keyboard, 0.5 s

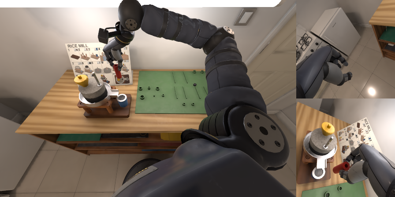R -146 269 398, 0 100 -1, -86 0 50, 8, tips 15 31 124, 15 64 125, 7 44 63, -10 42 56, -22 41 51. L -555 354 -145, 0 100 1, 88 0 -47, 10, tips 15 -29 124, 15 -64 126, 7 -44 74, -10 -40 66, -21 -40 60. Base. Head -34 52. Camera 553, 0 78 62, 100 0 0

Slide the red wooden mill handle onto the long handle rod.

R> a84 r63 s24 x8
